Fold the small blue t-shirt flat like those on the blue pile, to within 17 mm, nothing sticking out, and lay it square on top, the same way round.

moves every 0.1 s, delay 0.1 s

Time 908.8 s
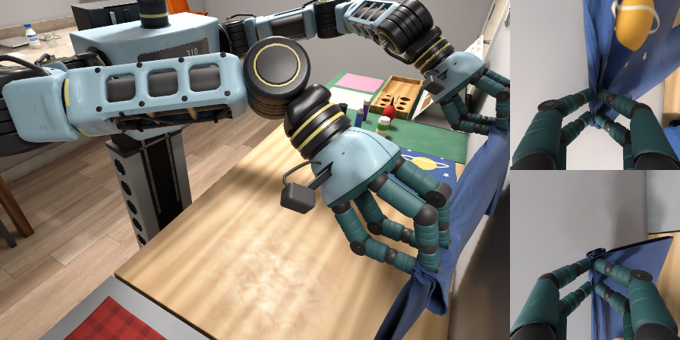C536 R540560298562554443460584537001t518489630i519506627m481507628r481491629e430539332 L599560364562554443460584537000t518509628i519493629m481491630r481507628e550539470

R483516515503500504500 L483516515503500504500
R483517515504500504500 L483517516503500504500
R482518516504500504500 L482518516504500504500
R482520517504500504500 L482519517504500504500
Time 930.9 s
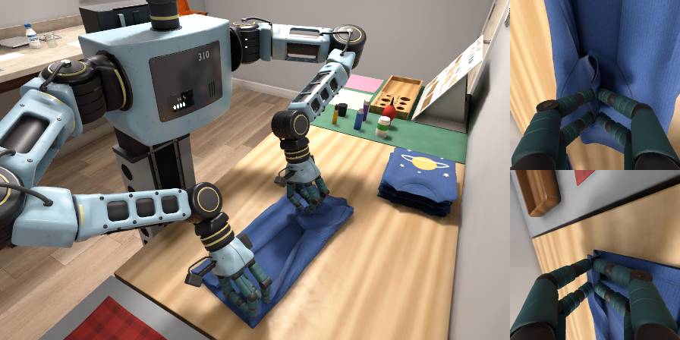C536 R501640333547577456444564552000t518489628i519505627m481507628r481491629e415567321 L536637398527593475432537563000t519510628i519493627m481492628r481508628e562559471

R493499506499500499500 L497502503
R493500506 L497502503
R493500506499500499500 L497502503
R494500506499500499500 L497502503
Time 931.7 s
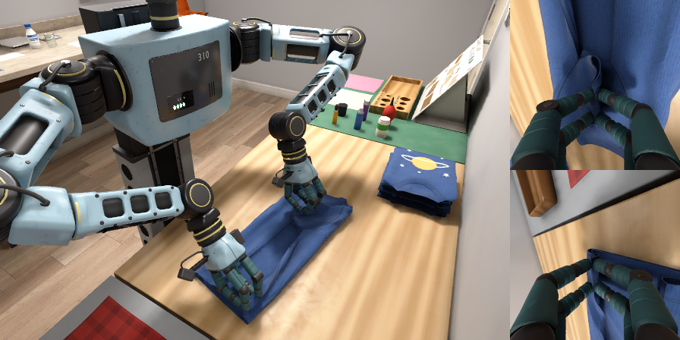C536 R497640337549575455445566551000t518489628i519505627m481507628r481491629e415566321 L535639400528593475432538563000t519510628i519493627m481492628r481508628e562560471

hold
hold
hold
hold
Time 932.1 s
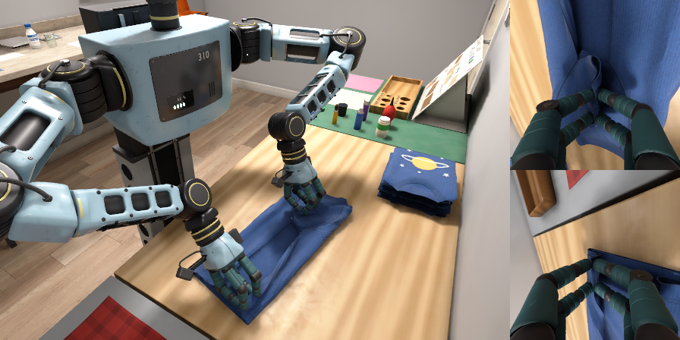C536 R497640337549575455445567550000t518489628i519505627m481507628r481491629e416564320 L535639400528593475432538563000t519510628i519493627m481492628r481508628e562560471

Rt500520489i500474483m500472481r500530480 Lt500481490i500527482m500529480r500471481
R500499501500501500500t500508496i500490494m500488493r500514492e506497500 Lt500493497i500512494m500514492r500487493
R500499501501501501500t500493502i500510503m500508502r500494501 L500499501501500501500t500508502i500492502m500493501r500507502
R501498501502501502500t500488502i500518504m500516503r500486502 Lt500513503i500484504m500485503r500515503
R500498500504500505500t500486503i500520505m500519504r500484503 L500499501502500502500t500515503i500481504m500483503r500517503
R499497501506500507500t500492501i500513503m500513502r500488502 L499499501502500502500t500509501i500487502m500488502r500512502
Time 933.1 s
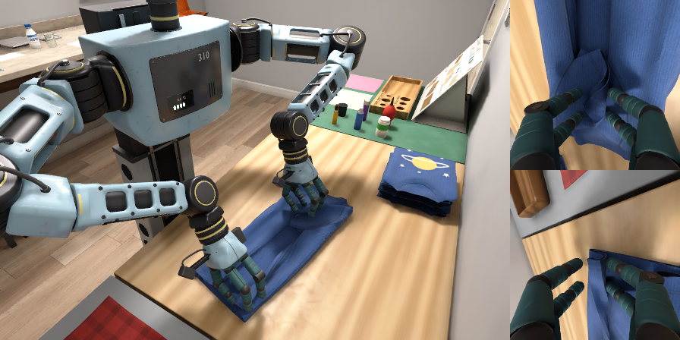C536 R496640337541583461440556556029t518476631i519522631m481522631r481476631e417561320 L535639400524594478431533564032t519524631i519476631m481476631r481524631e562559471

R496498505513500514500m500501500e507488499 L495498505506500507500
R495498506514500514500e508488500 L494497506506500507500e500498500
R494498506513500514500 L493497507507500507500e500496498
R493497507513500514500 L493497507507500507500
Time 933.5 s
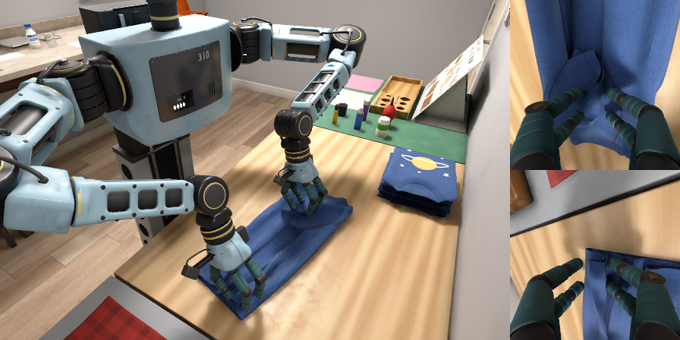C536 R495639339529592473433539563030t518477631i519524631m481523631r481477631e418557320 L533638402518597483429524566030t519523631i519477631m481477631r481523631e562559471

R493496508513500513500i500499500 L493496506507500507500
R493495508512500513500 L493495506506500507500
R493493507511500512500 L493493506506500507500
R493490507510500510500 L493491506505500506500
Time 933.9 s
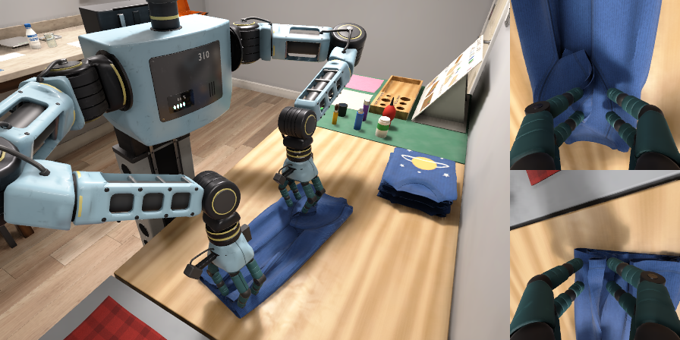C536 R493639341515598486428520567030t518477631i519523631m481524631r481477631e420555320 L531637403510599491427514567030t519523631i519477631m481477631r481523631e562558471

R494487506508500508500 L494489506505500505500
R495484505506500507500 L495487505505500505500
R497481504505500506500 L497485504504500505500
R498480503504500505500 L498485502504500505500
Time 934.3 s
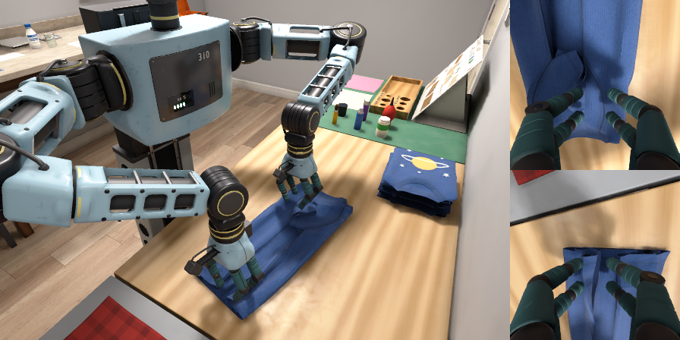C536 R491636343505600496427507568030t518477631i519523631m481524631r481477631e421554320 L529634405504600496427506568030t519523631i519477631m481477631r481523631e562556471

R499485502503500503500 L499489502
R499491501502500502500 L499493501
hold
hold
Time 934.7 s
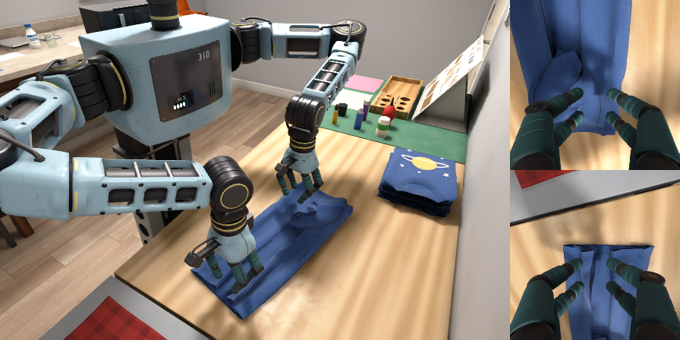C536 R490631343501600499427501568030t518477631i519523631m481524631r481477631e421552320 L529631406500600499426500568030t519523631i519477631m481477631r481523631e562555472

hold
hold
R502500499501499501500 L503500497502500501500
R504500497503499503500 L506500493504500503500
R506500495504499505500 L508500490505500504500
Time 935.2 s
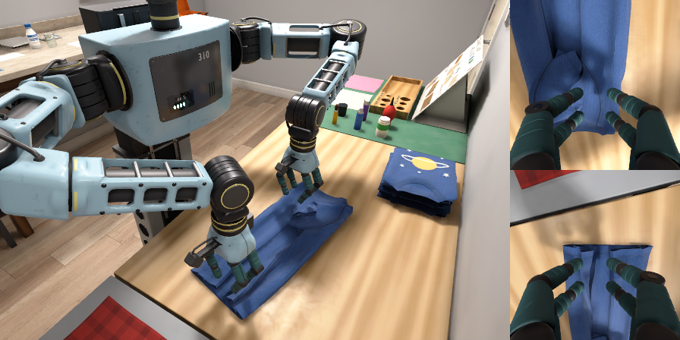C536 R490630343500600500427500568030t518477631i519523631m481524631r481477631e421552320 L529630405500600500426500568030t519523631i519477631m481477631r481523631e562555471

R507501493505500505500 L509501488505500505500
R507501493505500505500 L509501488505500505500
R507501494505500505500 L509501488505500506500
R506501495505500505500 L509501489505500506500
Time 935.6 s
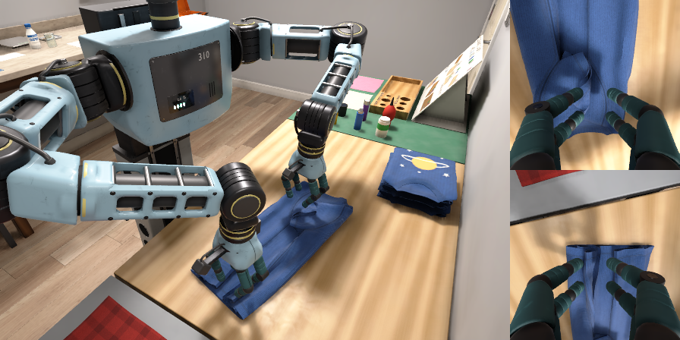C536 R492631341494600505426493567030t518477631i519523631m481524631r481477631e424553321 L531631402495600506427492568030t519523631i519477631m481477631r481523631e562556467

R505502496505500506500 L508502489505500506500
R505504496505500506500 L507504490505500505500
R505505496505500506500e517502503 L507506490505500505500
R504506496505500505500 L506507491504500505500
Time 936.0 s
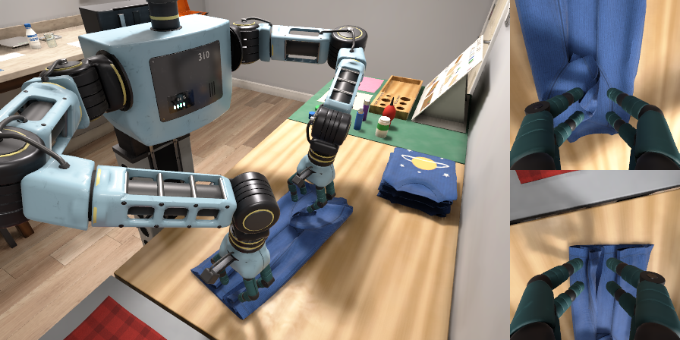C536 R494632340488599511427484567030t518477631i519523631m481524631r481477631e428554321 L534631398488599512427483567030t519523631i519477631m481477631r481523631e561558463

R504507497505500505500 L505508492504500505500
R503507498504500504500 L505509494503500504500
R502507499503500503500 L503509497503500503500
R499507501 L501508499
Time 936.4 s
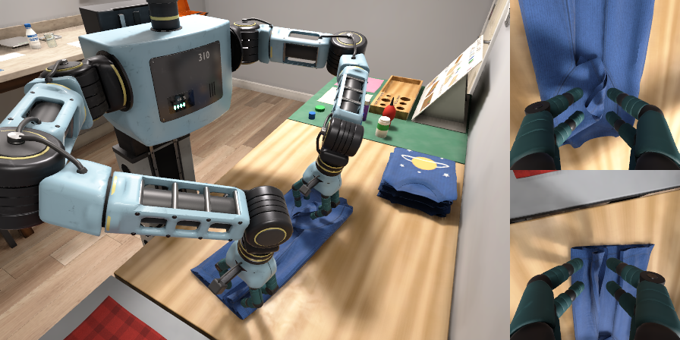C536 R495634338483597516428476566030t518477631i519523631m481524631r481477631e433555322 L536634396483597517429476566030t519523631i519477631m481477631r481523631e560560459

R498506502 L498507502
R496505504 L496506504
R494504506 L495505506
R493503507 L494504507
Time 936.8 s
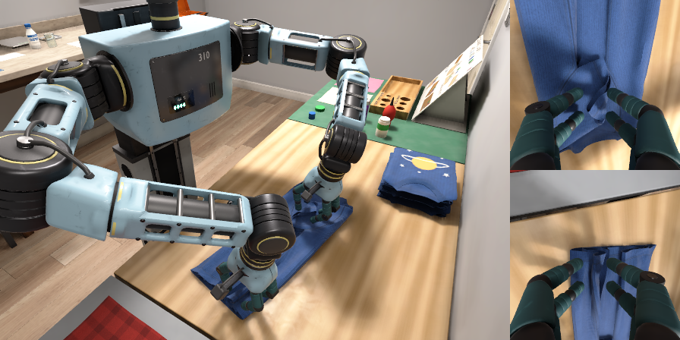C536 R495636339481597518429474565030t518477631i519523631m481524631r481477631e434556322 L536636396481597518429474565030t519523631i519477631m481477631r481523631e559562458

R493502507 L493503507
R492501508 L492501508
R491501508 L491500508
R490500509 L491500509
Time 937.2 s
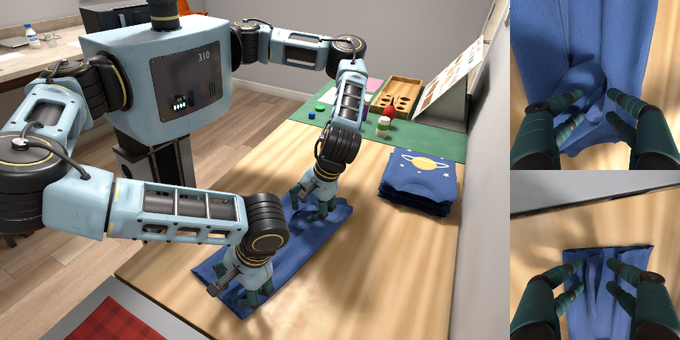C536 R493637341481597517429475565030t518477631i519523631m481524631r481477631e432556322 L534638398482597518429474565030t519523631i519477631m481477631r481523631e560562460

R490500509 L490500509
R490500509 L490500510
R490500509 L490499510
R490500509 L490499510e501496503
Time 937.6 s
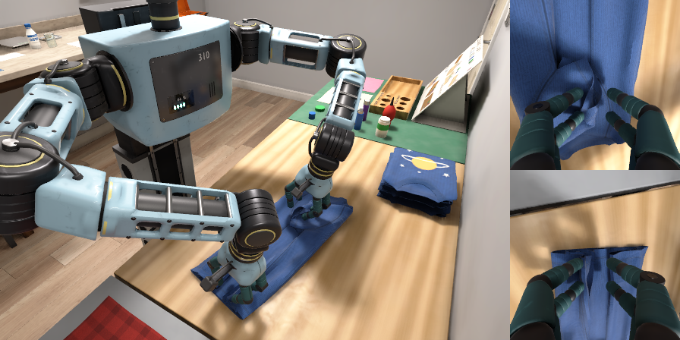C536 R490637343481597517429475565030t518477631i519523631m481524631r481477631e430556321 L531638400482597518429474565030t519523631i519477631m481477631r481523631e560562461

R491500509 L490499510
R491500509 L490499510
R491500509 L490499509
R491500509 L490499509
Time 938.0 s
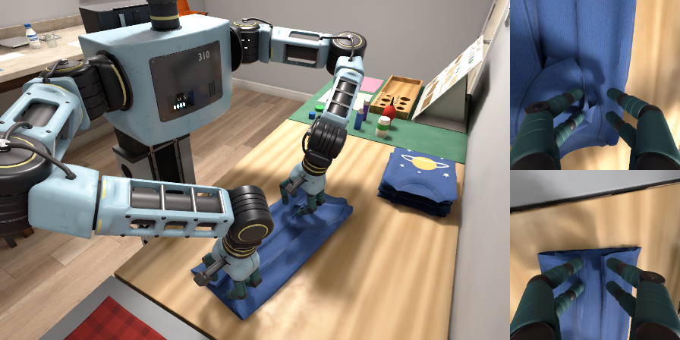C536 R487637346481597517429475565030t518477631i519523631m481524631r481477631e427556321 L528638403482597518429474565030t519523631i519477631m481477631r481523631e561561463

R491499509 L491499509
R491499509 L491499509
R491499509 L491499509
R491499509 L491499509
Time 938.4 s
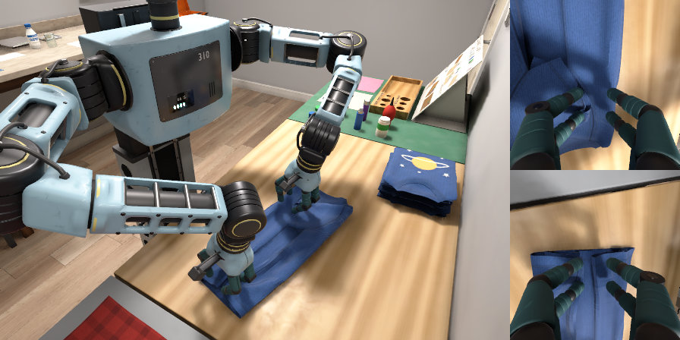C536 R485637348481597517429475565030t518477631i519523631m481524631r481477631e426556321 L525637405482597518429474565030t519523631i519477631m481477631r481523631e561561464

R491498509 L491499509
R491498508 L490498510
R491498508 L490498509
R492497507 L491497509
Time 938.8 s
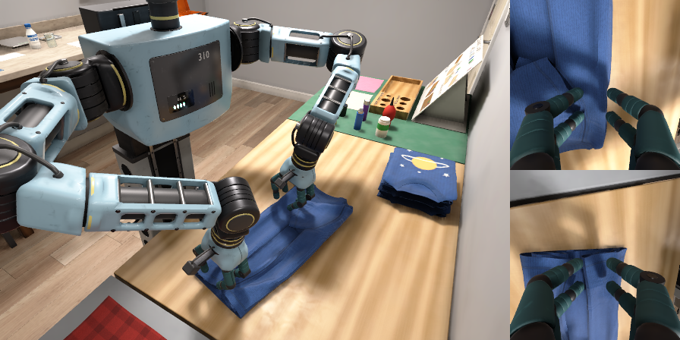C536 R482637351481597517429475565030t518477631i519523631m481524631r481477631e424556320 L523637408482597518429474565030t519523631i519477631m481477631r481523631e561560465

R493497507 L493496508
R494496506 L494495507
R495494505499500500500 L495494505499500500500
R496492504499500499500 L495492504498500499500
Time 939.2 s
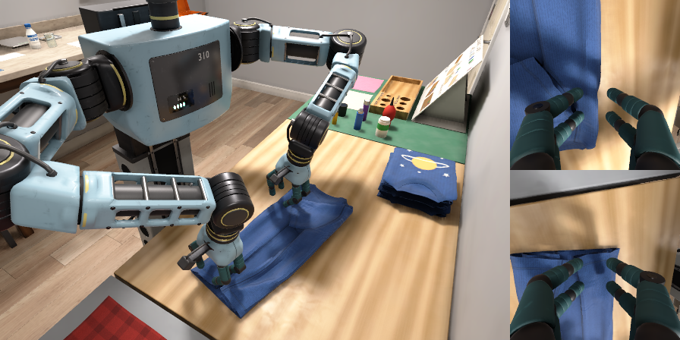C536 R480636352481597517429475565030t518477631i519523631m481524631r481477631e422556320 L520636410482597518429474565030t519523631i519477631m481477631r481523631e561560466

R497490503498500498500 L495489504498500498500
R497488503497500497500 L496487504497500497500
R497486503497500496500 L497486504497500497500
R498485503497500496500 L497486503497500496500
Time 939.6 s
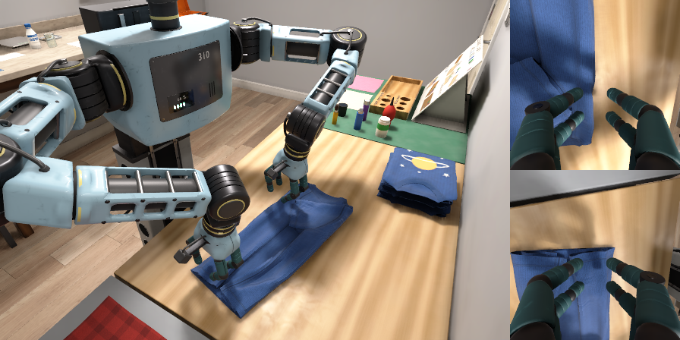C536 R479634353483597516428477566030t518477631i519523631m481524631r481477631e420555320 L519633411483597516428477566030t519523631i519477631m481477631r481523631e562559468

R498486502497500496500 L498487502497500496500
R499490501 L498490502
R499494501
R499498501499500500500
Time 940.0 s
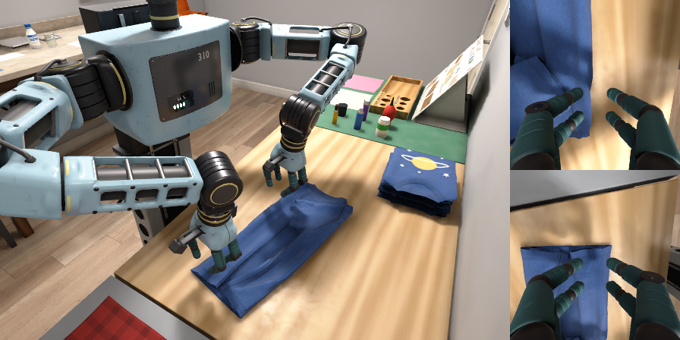C536 R479629354487598512427482566030t518477631i519523631m481524631r481477631e418553320 L519629412487598513428482567030t519523631i519477631m481477631r481523631e562556469

hold
hold
hold
B500500499
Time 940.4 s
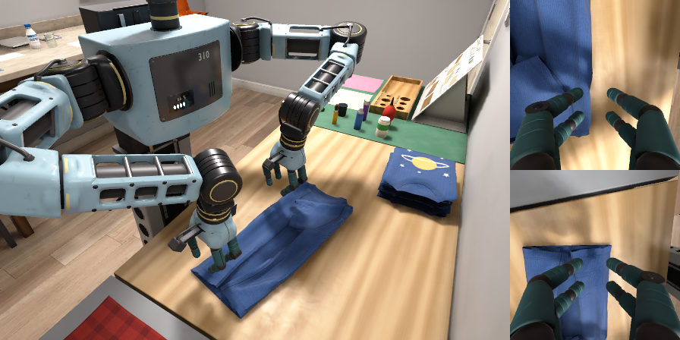C536 R479629354487599512427483566030t518477631i519523631m481524631r481477631e418553320 L518629412487598512427482567030t519523631i519477631m481477631r481523631e562556469

B501502490
B503504473
B505507455
L500500500 B506508443
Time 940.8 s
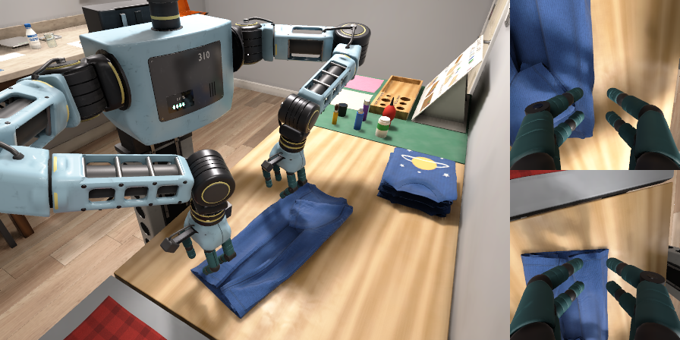C536 R475629352488599512431483570030t518477631i519523631m481524631r481477631e414553321 L518629408488598513431482570030t519523631i519477631m481477631r481523631e564556466

B507509437
B507509439
B506508447
R500499501 B504506461
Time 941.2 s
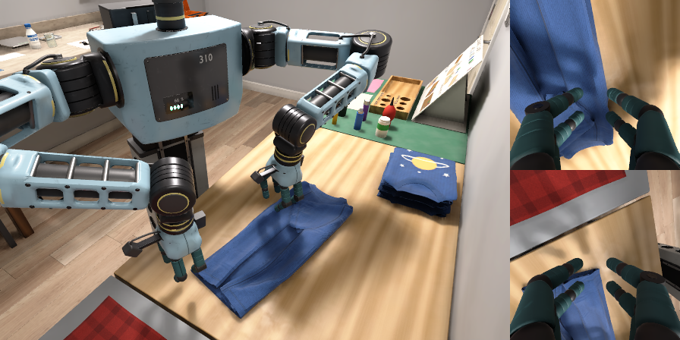C536 R463629349490599514444483581030t518477631i519523631m481524631r481477631e398553329 L515629396491598515444482581030t519523631i519477631m481477631r481523631e570556445

B502503480
hold
hold
hold
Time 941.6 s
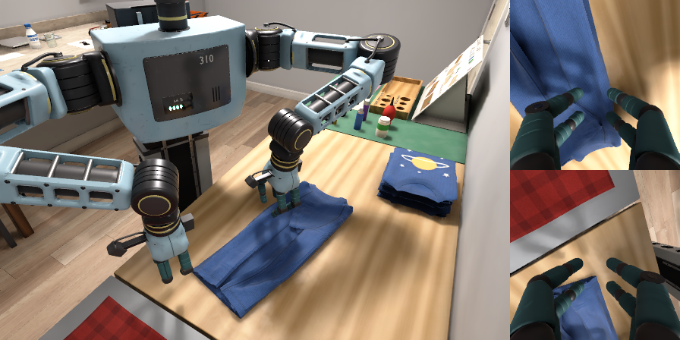C536 R459629348491599515449483584030t518477631i519523631m481524631r481477631e391553333 L514629393491598515449482584030t519523631i519477631m481477631r481523631e571556436

hold
R496495499499499499500 L498498497500496500500t500501500i500499500m500499500r500501500
R491489496498499499500 L496496494500492499500
R486483493497498498500 L493494490500488499500
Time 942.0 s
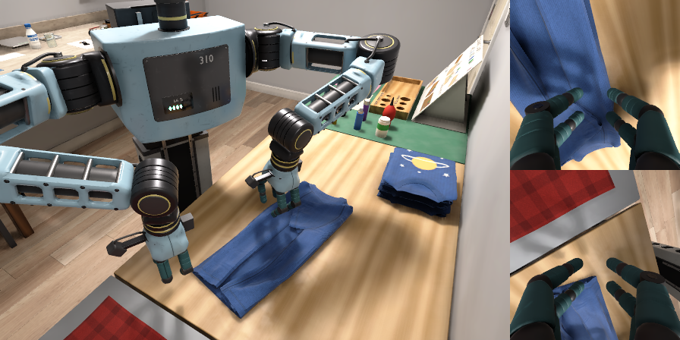C536 R459628348491599514448483584030t518477631i519523631m481524631r481477631e391553333 L513629392491598515447482583031t519524631i519476631m481476631r481524631e571556436

R483480490497498498500 L492493488499486498500
R480479488496497498500 L491492485499484498500
R478478486496497498500 L491492484499483498500
R477479483496497497500 L490492483500481498500
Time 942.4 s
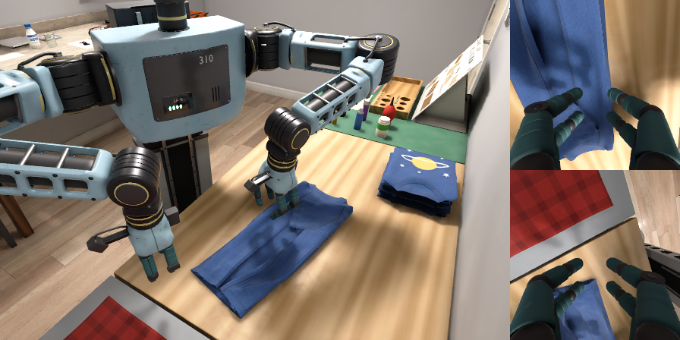C536 R454622344493599511446488583030t518477631i519523631m481524631r481477631e384551336 L511627388491599514435484574032t519524631i519476631m481476631r481524631e570555433

R476480481496497497500 L489492482500480498500
R476481479495497497500 L488493480499478498500
R476482479495497497500 L487493479499477497500
R478484479495497498500 L487494478499476497500
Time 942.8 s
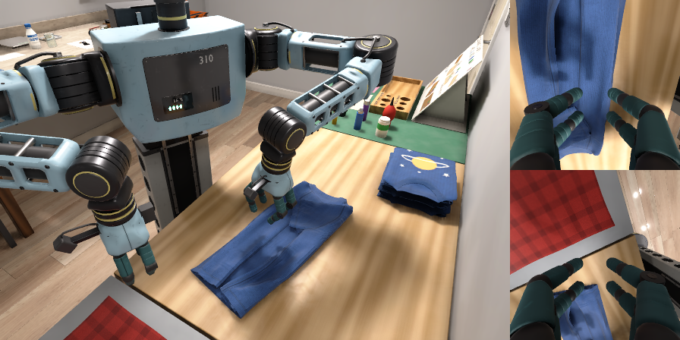C536 R446616338497600506443493582030t518477631i519523631m481524631r481477631e374552341 L508624382490599512420485558032t519524631i519476631m481476631r481524631e567555428

R479487479496497498500 L487495478499476497500
R481489480496498498500 L487496478499475497500
R484492483497498498500 L486497477499475497500
R489494489 L485499476499474497500
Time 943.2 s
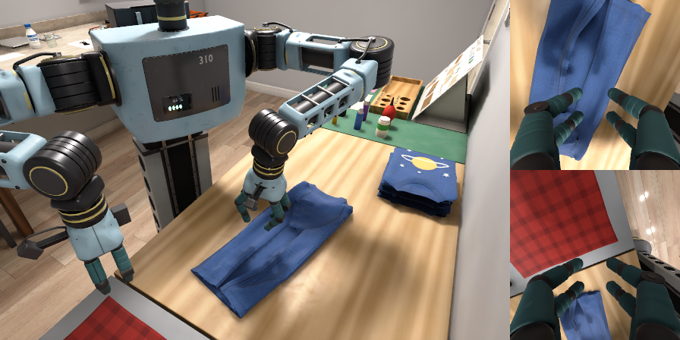C536 R439612330500600501440499580030t518477631i519523631m481524631r481477631e365553347 L503623374491599508406489532032t519524631i519476631m481476631r481524631e562554421

L485500476499474498500e482497480
L485501475499474498500
R500499500 L485502475499474497500
L485503475499474497500
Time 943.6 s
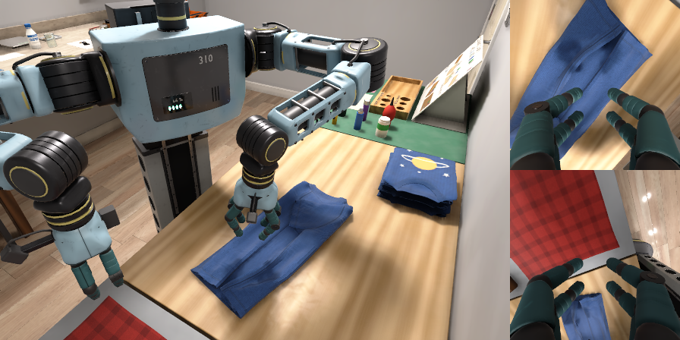C536 R438611329500600500440500580030t518477631i519523631m481524631r481477631e364554348 L499623367492599506401491508032t519524631i519476631m481476631r481524631e558553416

L485504475498474497500
L485505476498474497500
L485505477498475497500
L486506479499475497500
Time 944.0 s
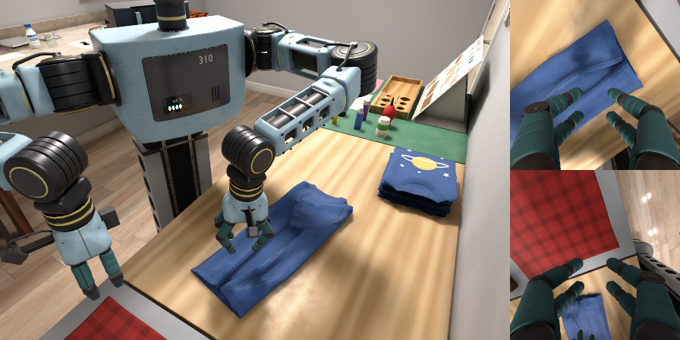C536 R438611328500600500440500580030t518477631i519523631m481524631r481477631e364554348 L494624358494600503402495480032t519524631i519476631m481476631r481524631e551553410

L487506481499476497500
L488507483499477498500
L488509485499478498500
L489511486499479498500
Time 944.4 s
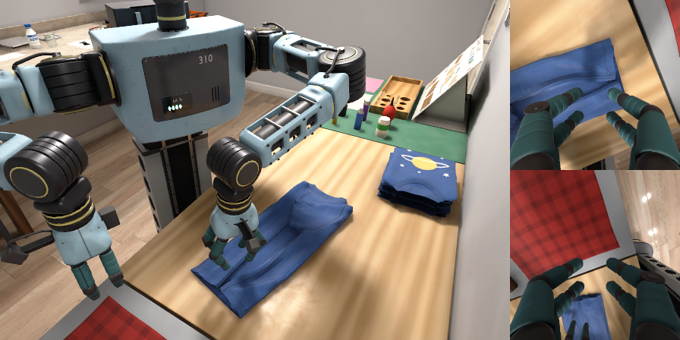C536 R438611328500600500440500580030t518477631i519523631m481524631r481477631e364554348 L490627352496600502410498456032t519524631i519476631m481476631r481524631e544554405

L490513488499480498500
L491514490499482498500
L492515492499483498500
L493515493499485498500
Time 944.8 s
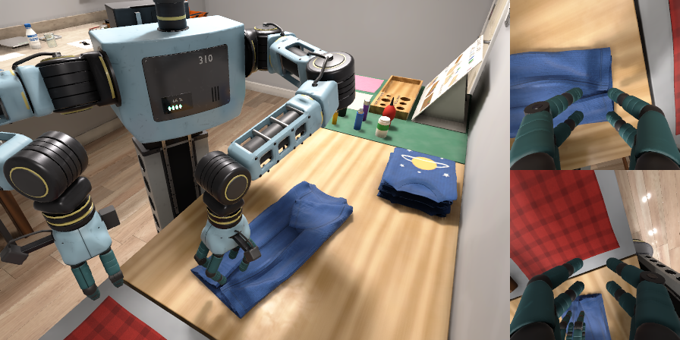C536 R438611328500600500440500580030t518477631i519523631m481524631r481477631e364554348 L487631348498600501422499438032t519524631i519476631m481476631r481524631e539557402

L494513494499487498500
L496509496499491499500
hold
hold
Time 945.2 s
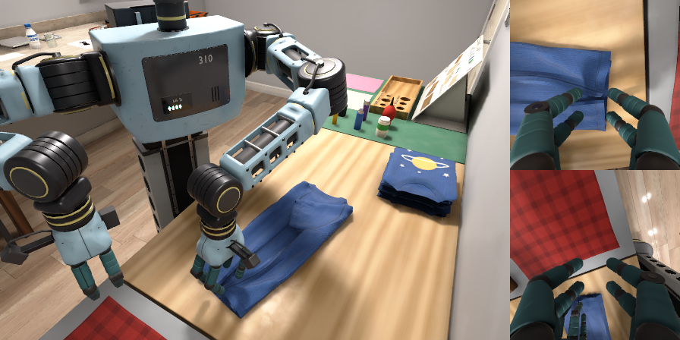C536 R438611328500600500440500580030t518477631i519523631m481524631r481477631e364554348 L485635345500600500431500427032t519524631i519476631m481476631r481524631e534559400

hold
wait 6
L501502503
L503508504500499500500
L504513506
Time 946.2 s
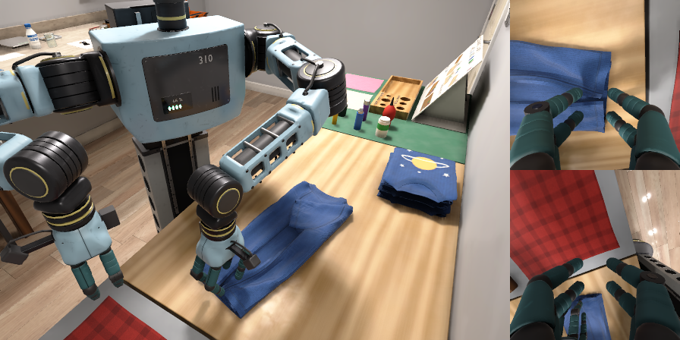C536 R438611328500600500440500580030t518477631i519523631m481524631r481477631e364554348 L485636345500600500432500427032t519524631i519476631m481476631r481524631e534559400

L504516506
L503516505
L502515503
L501513502
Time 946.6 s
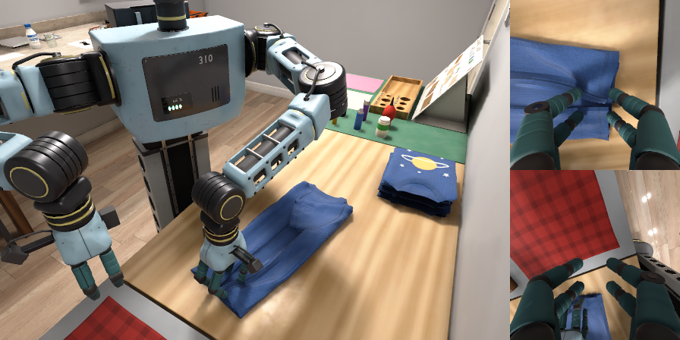C536 R438611329500600500440500580030t518477631i519523631m481524631r481477631e364554348 L486640347500600500432500426032t519524631i519476631m481476631r481524631e535561401

L501510501
L500507502
R501500501 L500505501
L500503501
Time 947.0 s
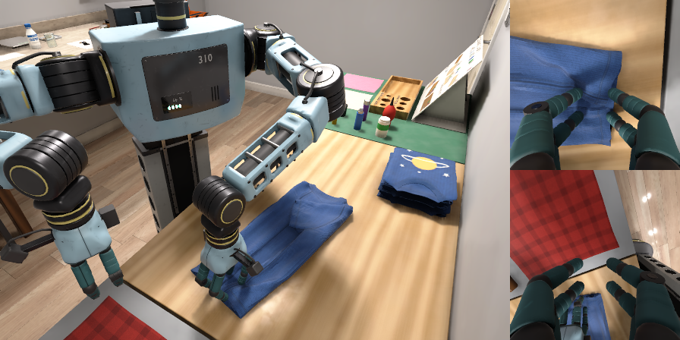C536 R438611329500600500440500580030t518477631i519523631m481524631r481477631e364554348 L486642347501600500432500426032t519524631i519476631m481476631r481524631e535563401

L500502501
hold
Li500500501r500500501
hold
L501501501
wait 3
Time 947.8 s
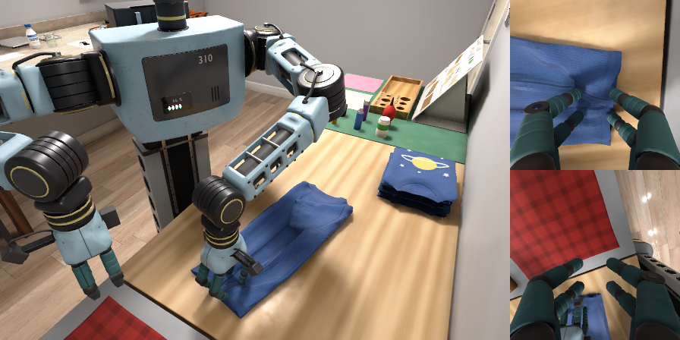C536 R438611329500600500440500580030t518477631i519523631m481524631r481477631e364554348 L486642347500600500432500426032t519524631i519476631m481476631r481524632e535562401

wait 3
Lt500497499i500505499m500505499r500493498
Lt500490498i500515496m500515496r500484495
Lt500485495i500523491m500523492r500476491
Lt500487495i500521492m500520492r500480492
L499501502t500491498i500513496m500512496r500488496
